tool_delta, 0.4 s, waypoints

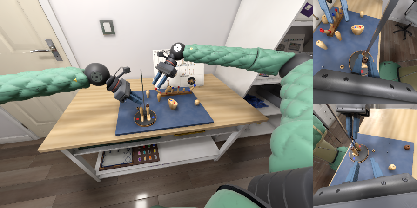R 2 310 534, -55 70 -45, -63 0 78, 34. L -84 334 420, 70 71 11, 16 0 -99, 16. Camera 486, 0 65 76, 100 0 0

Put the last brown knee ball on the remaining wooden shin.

R500500500 L500500502500500500484
